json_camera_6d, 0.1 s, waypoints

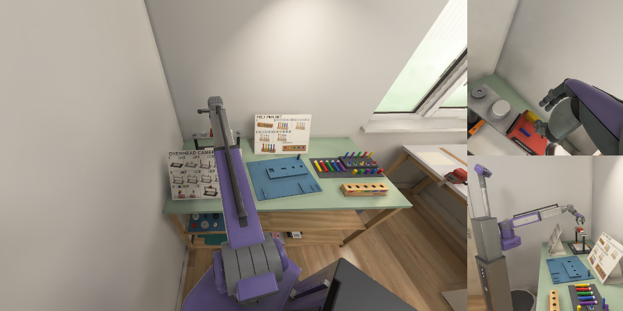R -133 -214 1031, -3 68 73, -16 -73 67, 26, tips 15 27 122, 24 68 123, 6 68 123, -9 31 78, -18 32 70. Base. Head -49 44. Camera 1667, 0 -72 -69
{"arm": {"position": [-0.133, -0.214, 1.031], "rotation": [-0.987, 0.098, -0.129, -0.160, -0.728, 0.667], "gripper": 0.026, "thumb": [0.015, 0.027, 0.122], "index": [0.024, 0.068, 0.123], "middle": [0.006, 0.068, 0.123], "ring": [-0.009, 0.031, 0.078], "little": [-0.018, 0.032, 0.070]}, "base": [0.000, 0.000, 0.000], "head": [-0.847, 0.759]}

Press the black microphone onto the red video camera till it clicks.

{"arm": {"position": [-0.121, -0.217, 1.028], "rotation": [-0.987, 0.097, -0.129, -0.159, -0.729, 0.666], "gripper": 0.032, "thumb": [0.015, 0.023, 0.122], "index": [0.024, 0.072, 0.123], "middle": [0.006, 0.072, 0.123], "ring": [-0.009, 0.031, 0.077], "little": [-0.018, 0.032, 0.071]}, "base": [0.000, 0.000, 0.000], "head": [-0.847, 0.759]}
